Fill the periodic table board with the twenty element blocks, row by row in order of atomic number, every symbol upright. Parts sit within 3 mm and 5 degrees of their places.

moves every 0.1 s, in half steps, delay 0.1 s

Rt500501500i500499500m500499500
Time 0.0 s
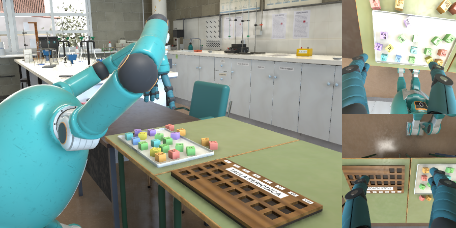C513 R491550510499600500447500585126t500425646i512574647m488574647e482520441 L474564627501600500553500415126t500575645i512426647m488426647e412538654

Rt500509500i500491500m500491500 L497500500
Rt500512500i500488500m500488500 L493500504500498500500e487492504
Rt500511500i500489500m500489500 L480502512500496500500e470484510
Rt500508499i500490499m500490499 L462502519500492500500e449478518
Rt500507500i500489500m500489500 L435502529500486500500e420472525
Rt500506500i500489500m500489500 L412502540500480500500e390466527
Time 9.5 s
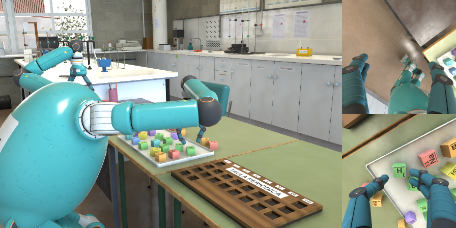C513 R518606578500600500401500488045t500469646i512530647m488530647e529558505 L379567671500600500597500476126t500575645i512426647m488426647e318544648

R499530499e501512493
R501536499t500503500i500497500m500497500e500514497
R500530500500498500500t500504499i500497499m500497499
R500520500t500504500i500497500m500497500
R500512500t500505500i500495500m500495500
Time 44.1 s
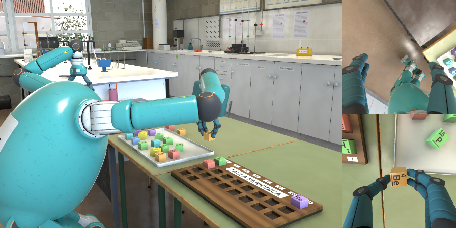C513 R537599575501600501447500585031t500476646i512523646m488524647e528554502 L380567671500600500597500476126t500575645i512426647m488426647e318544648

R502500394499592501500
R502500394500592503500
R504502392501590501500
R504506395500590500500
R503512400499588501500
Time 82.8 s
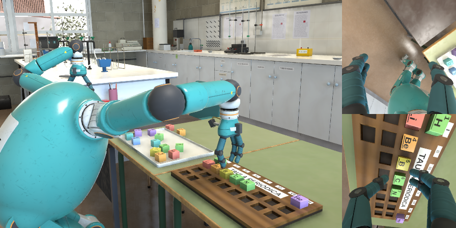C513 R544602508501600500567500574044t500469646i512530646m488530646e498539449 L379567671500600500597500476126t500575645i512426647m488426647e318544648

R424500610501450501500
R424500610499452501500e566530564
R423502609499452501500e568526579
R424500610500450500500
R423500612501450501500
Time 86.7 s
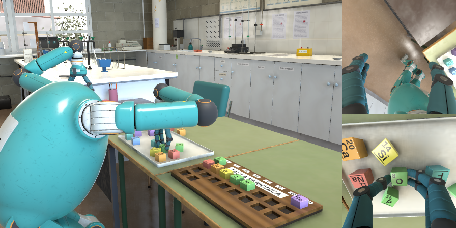C513 R489615587499600500450500587031t500477646i512524647m488524647e528563523 L380567671500600500597500476126t500575645i512426647m488426647e318544648

R500482500
R500472500
R500466500
R501462499
R504460493499502499500
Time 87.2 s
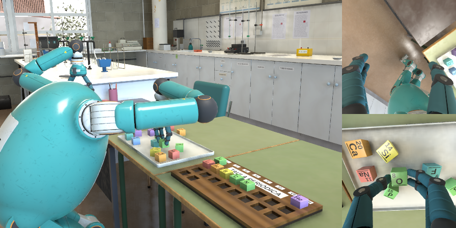C513 R490608587500600500450500587031t500476646i512524647m488524647e528560523 L379567671500600500597500476126t500575645i512426647m488426647e318544648

R515462479499514499500
R526468461500532500500
R543480436501554501500e507478412
R559490413501574501500e502478383
R572496397500586500500e491482363
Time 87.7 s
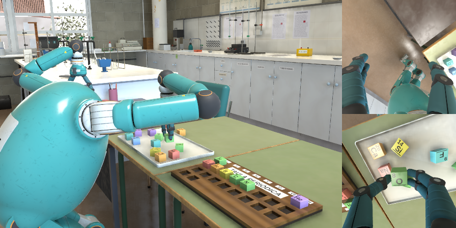C513 R497600576500600500479500598031t500476646i512524647m488524647e528554512 L379567671500600500597500476126t500575645i512426647m488426647e318544648

R577500388500592500500e476484352
R580500383500594500500e459480352
R580500383500596500500e444470362
R580500383499596501500
R581500384499594501500
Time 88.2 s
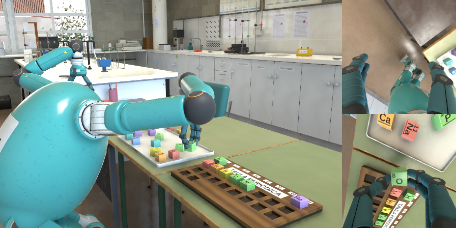C513 R518600545500600500562500579031t500476646i512524647m488524647e520548474 L379567671500600500597500476126t500575645i512426647m488426647e318544648

R581500384500594500500
R580500383500594500500
R580500383500594500500
R581500384500594500500
R581500384500594500500
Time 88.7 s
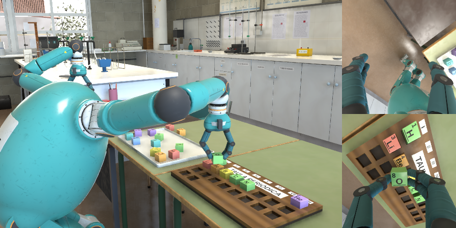C513 R540600513499600500600501501031t500476646i512524647m488524647e501541451 L379567671500600500597500476126t500575645i512426647m488426647e318544648

R580504385499594499500
R576512390499592499500
R569520400499588499500
R557526421500572500500
R541526443500554500500
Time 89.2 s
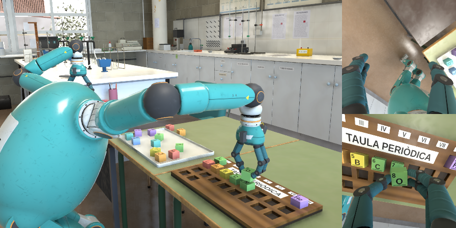C513 R560603484499600500567501425031t500476646i512524647m488524647e495538447 L379567671500600500597500476126t500575645i512426647m488426647e318544648

R525524466499532499500
R512518484499514499500
R504512496499504499500
hold
hold
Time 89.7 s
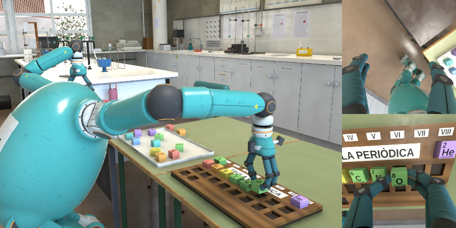C513 R565608477500600500549500413031t500476646i512524647m488524647e497539448 L379567671500600500597500476126t500575645i512426647m488426647e318544648

R500500500
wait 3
R499502501t500508497i500494498m500493498
R499506501t500513496i500491497m500490497
R499508499t500514495i500490497m500489497
R499508499
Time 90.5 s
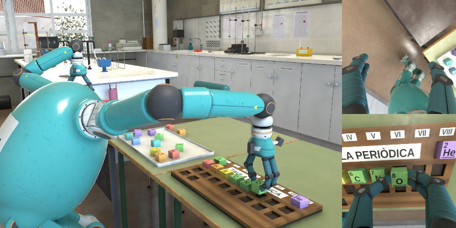C513 R565609477500600500550500413029t500477645i512524646m488524646e497539448 L379567671500600500597500476126t500575645i512426647m488426647e318544648

R500508500
R500508500
R500508500
R500508500
R500510500t500510497i500492498m500491498
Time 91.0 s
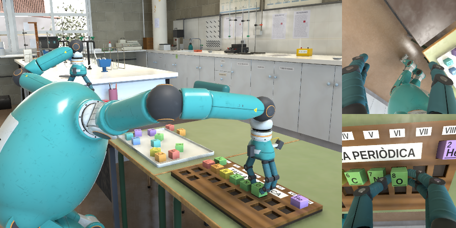C513 R565611477500600500550500413029t500478645i512524646m488523646e497539448 L380567671500600500597500476126t500575645i512426647m488426647e318544648

R500510500t500509497i500493498m500492498
Rt500508498i500494499m500493498
R500502500t500507498i500495499m500494498
hold
R500500500t500506499m500494499
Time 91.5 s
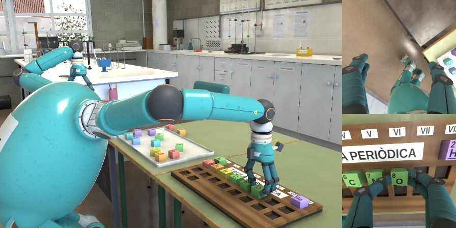C513 R564612477500600500550500413030t500477645i512524646m488524646e497539448 L379567671500600500597500476126t500575645i512426647m488426647e318544648

Ri500495499
Rt500503499i500498499m500497499
Rt500500499i500500501m500500499
Rt500499500i500502500m500502500
Rt500497500i500503500m500503500
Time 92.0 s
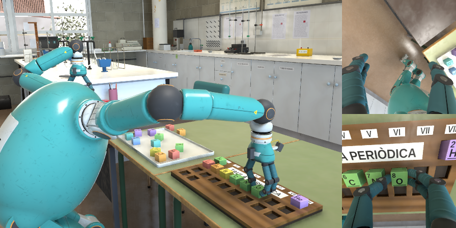C513 R565612477500600500550500413032t500476645i512525647m488525646e497539448 L380567671500600500597500476126t500575645i512426647m488426647e318544648

Rm500502500
hold
Ri500499500m500499500
R500500500t500497500m500499500
R500496500
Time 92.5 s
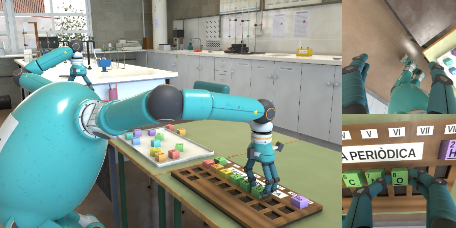C513 R565612477500600500550500413034t500476645i512527647m488527646e497539448 L379567671500600500597500476126t500575645i512426647m488426647e318544648

R500490500t500497500
R500480500t500497501
R499470501t500499501
R493466510500496500500t500495500i500504500m500504500
R483466523500492500500t500496500
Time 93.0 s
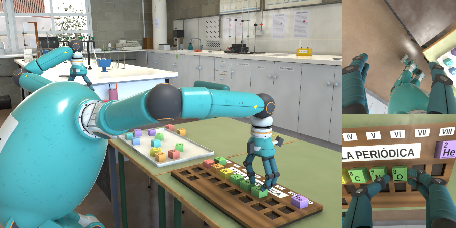C513 R564607477500600500550500413037t500472646i512526647m488526646e496539448 L379567671500600500597500476126t500575645i512426647m488426647e318544648

R468470544500484500500m500504500e493500493
R453480569500476500500i500502500
R441490590500468500500
R430498604499462501500
R424498613500460500500
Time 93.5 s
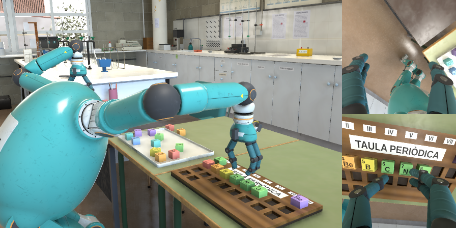C513 R553602494500600500567499426045t500469646i512530647m488530647e495538447 L379567671500600500597500476126t500575645i512426647m488426647e318544648

R423500614500460500500
R423500614501462501500
R424500616501462501500
R424500616501460501500
R423500614500460500500
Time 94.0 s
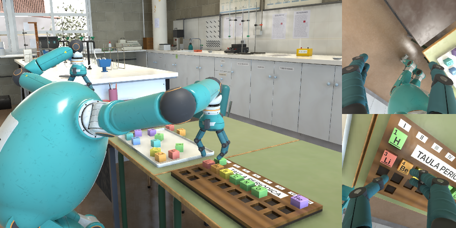C513 R532602526501600500590499455045t500469646i512530647m488530647e505542454 L379567671500600500597500476126t500575645i512426647m488426647e318544648

R423500614499460501500e572530595
R423500617500460503500e568524611
R423500617501462501500
R421500616500462500500
R423500614500460500500
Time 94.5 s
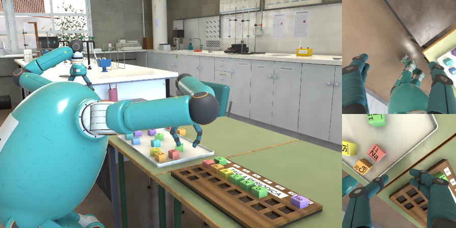C513 R511602557500600500600500491045t500469646i512530647m488530647e523550481 L380567671500600500597500476126t500575645i512426647m488426647e318544648

R423502617501460501500
R423506617501460501500
R423510614500460500500e490510646
R425514609500462500500e478504632
R434516597501464501500
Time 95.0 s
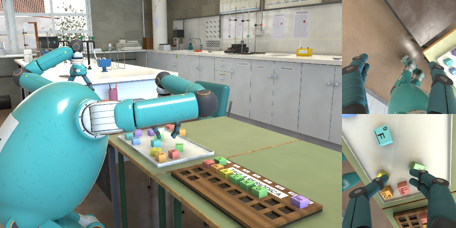C513 R490603589500600499596500528045t500469646i512530647m488530647e528555521 L380567671500600500597500476126t500575645i512426647m488426647e318544648

R448514577503470500500
R461512554503478500500
R477508533503488500500
R490506516500494500500
hold
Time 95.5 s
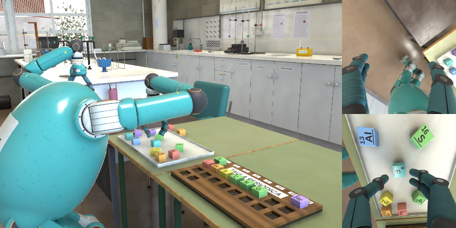C513 R479606605500600500588500548045t500469646i512530647m488530647e521557543 L379567671500600500597500476126t500575645i512426647m488426647e318544648

hold
R500500500
hold
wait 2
R500510500
R500520500
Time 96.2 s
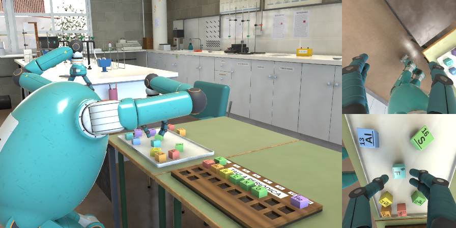C513 R479606605500600500588500548045t500469646i512530647m488530647e521557544 L379567671500600500597500476126t500575645i512426647m488426647e318544648

R500530500
R500534500t500503500i500497500m500497500
R501528501t500504500i500498500m500498500
R500520500i500497500m500497500
R500510500t500505500i500495500m500495500
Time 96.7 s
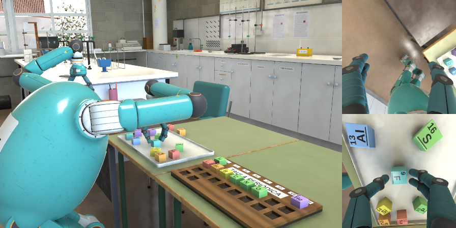C513 R479614605500600500588500548041t500471646i512529647m488529647e521561544 L380567671500600500597500476126t500575645i512426647m488426647e318544648

Rt500505500i500495500
Rt500505500i500495500m500495500
R500500500t500501500i500499500m500499500
Rt500503498i500498499m500498499
Rt500504498i500497499m500497499
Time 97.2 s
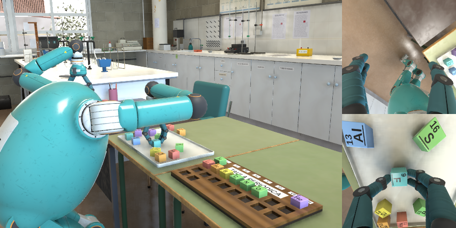C513 R479615605500600500588500548032t500475646i512524647m488525647e521562544 L379567671500600500597500476126t500575645i512426647m488426647e318544648

Rt500505498i500496499
Rt500505499
R500498500
R500496500
R500488500m500497499
R500482500
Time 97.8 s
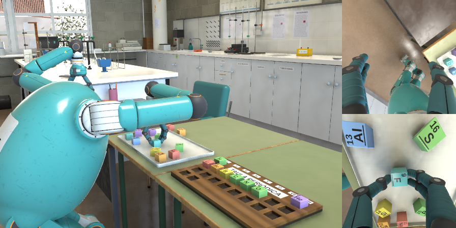C513 R479615605500600500588500548031t500476645i512524646m488524646e521562544 L379567671500600500597500476126t500575645i512426647m488426647e318544648

R500474500
R500466500
R500460497
R504460493
R515464476
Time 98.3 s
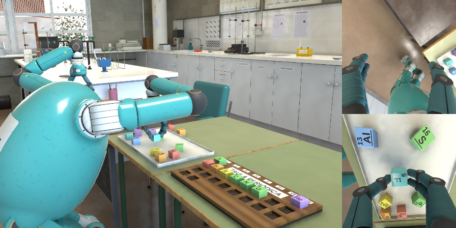C513 R479607605500600500588500548031t500476645i512524646m488524646e521558544 L379567671500600500597500476126t500575645i512426647m488426647e318544648

R530468454
R548480427e531488416
R565490401e535494383
R577496383e530500357
R586498371500498500500e516498337
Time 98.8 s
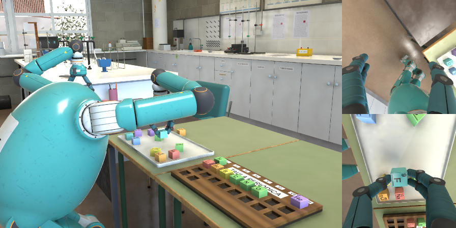C513 R489600590500600500588500548031t500476645i512524646m488524646e527554526 L379568671500600500597500476126t500575645i512426647m488426647e318544648

R590502367e497492327
R588502366
R588502366
R588500366
R588500366
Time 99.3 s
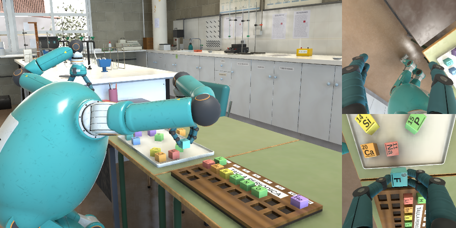C513 R515600550500600501587500549031t500476645i512524646m488524646e519550472 L380567671500600500597500476126t500575645i512426647m488426647e318544648

R588498366
R588498366
R588500368
R588500368
R587500367
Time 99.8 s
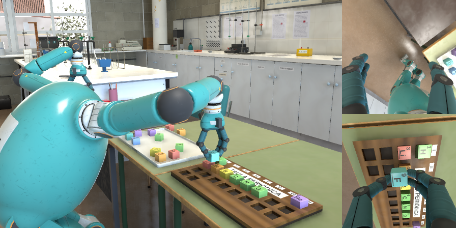C513 R537600518500600501588500548031t500476645i512524646m488524646e501541451 L379567671500600500597500476126t500575645i512426647m488426647e318544648

R588502366e471490481
R588504368e488502489
R584512376500498500500
R577522386
R562528410
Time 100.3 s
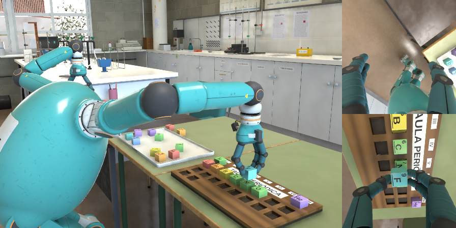C513 R560601482500600501587500548031t500476645i512524646m488524646e494537446 L380567671500600500597500476126t500575645i512426647m488426647e318544648

R546528436
R528524463
R514520483
R504512496
R500506500
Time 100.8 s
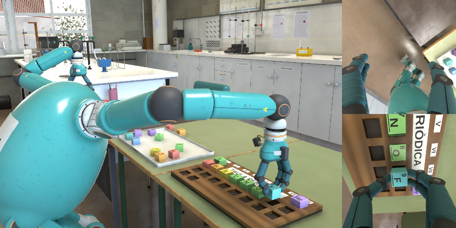C513 R571607465500600501587500549031t500476645i512524646m488524646e498540449 L380567671500600500597500476126t500575645i512426647m488426647e318544648

hold
hold
R501500501
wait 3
R500502500t500507498i500493498m500494499
R499506501t500511497i500490497m500491498
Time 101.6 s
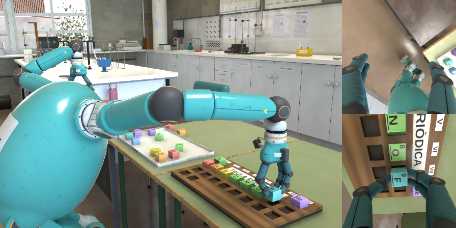C513 R571608465500600500587500549031t500476645i512524646m488524646e498541449 L379567671500600500597500476126t500575645i512426647m488426647e318544648

R500510503t500512497i500489497m500490498
R501510501t500512496
R500510500
R500510500t500512496
R500508500
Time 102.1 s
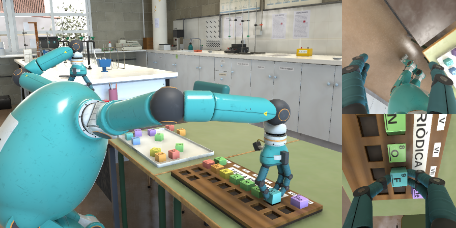C513 R571611466500600500587500549029t500477645i512523646m488523646e499541449 L380567671500600500597500476126t500575645i512426647m488426647e318544648

R500508500
R500510500t500511497i500492498m500492498
R501512499t500509497i500493498m500493498
R500500500m500494498
hold
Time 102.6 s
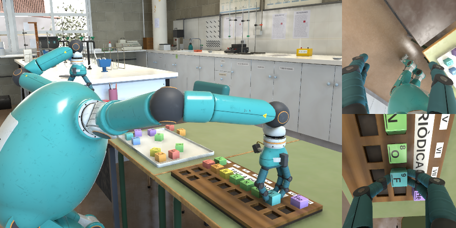C513 R571613465500600500587500549029t500477645i512523646m488523646e499541449 L379567671500600500597500476126t500575645i512426647m488426647e318544648

R500494500i500494498
Rt500509498
hold
hold
hold
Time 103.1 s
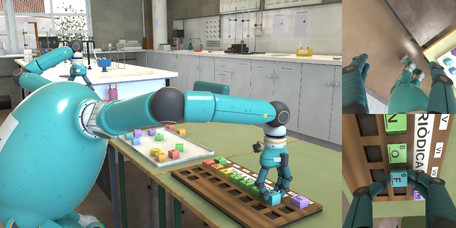C513 R571612465500600500587500549030t500476646i512523646m488523646e499541449 L379567671500600500597500476126t500575645i512426647m488426647e318544648

R500502500
R500506500t500508498i500494499m500495499
R500508500i500495499
R500506500
R500504500t500507498m500495499
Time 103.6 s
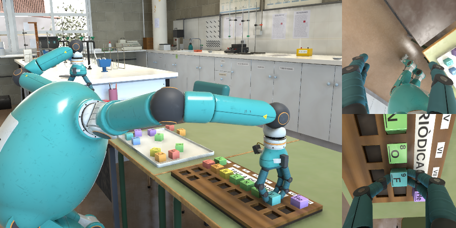C513 R571613465500600500587500549030t500476646i512523646m488523646e499541449 L379567671500600500597500476126t500575645i512426647m488426647e318544648

Ri500495499m500496499
Rt500506498
Ri500496499
Rt500504499i500497499m500497499
Rt500501500i500499500m500499500
Rt500499500i500501500m500501500
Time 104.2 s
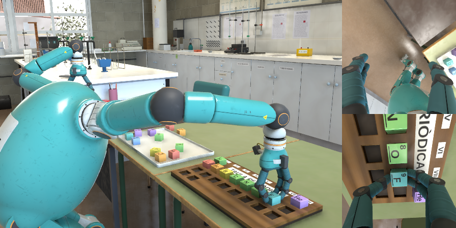C513 R571613465500600500587500549030t500476646i512524646m488524646e499541449 L379567671500600500597500476126t500575645i512426647m488426647e318544648

Rt500498500i500502500m500502500
Rt500497500i500504500m500504500
Ri500503500m500503500
Rt500497500i500501500m500501500
hold
hold
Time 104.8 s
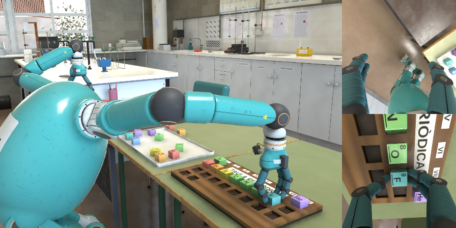C513 R571613465500600500587500549038t500472646i512527646m488527647e499541449 L379567671500600500597500476126t500575645i512426647m488426647e318544648

Ri500501500
R500498500m500501500
R500492500
R500484500
R499472501
R497464506t500497500i500503500m500503500
R490462519500496500500
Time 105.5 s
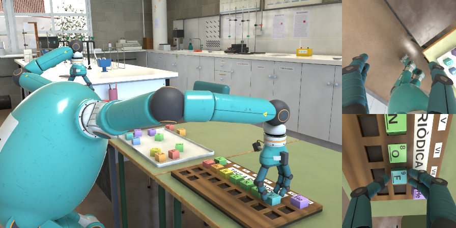C513 R571610466500600500587500549040t500471646i512528646m488528647e498541449 L380567671500600500597500476126t500575645i512426647m488426647e318544648

R481464534500492500500
R467472560500486500500i500501500
R455484581500480500500
R445494600499474501500
R441498613500472500500
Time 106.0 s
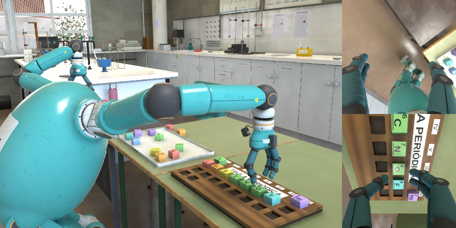C513 R564602478500600500582500558045t500468646i512530647m488530647e496538447 L379567671500600500597500476126t500575645i512426647m488426647e318544648

R438500618500472500500
R437500620500472500500
R436500618501472501500
R437500617501472501500
R437500620501472501500
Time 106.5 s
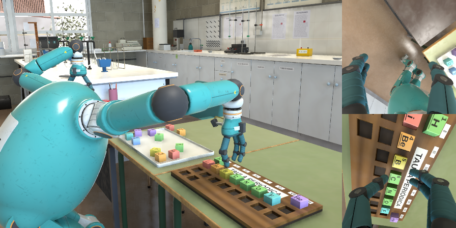C513 R547601510501600500564500577045t500468646i512530647m488531647e501541451 L379567671500600500597500476126t500575645i512426647m488426647e318544648

R437500620500472500500e562532560
R436500618500472500500e564528575
R436500618500470500500
R436502618500470503500
R437500620501472501500
